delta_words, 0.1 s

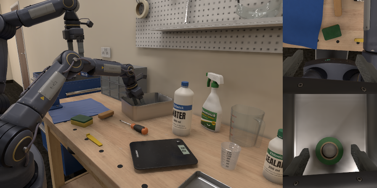R -3 344 1007, 34 91 22, 54 0 -84, 80. L -301 64 880, 3 100 2, 65 -1 -76, 102. Camera 1281, 0 27 96, 100 -1 0

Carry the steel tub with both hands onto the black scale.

R right 14 up 40 near 7 tipaway 1 cw 1 tipright 2 close 36 L right 20 down 31 away 38 tipaway 2 cw 2 tipright 3 close 32
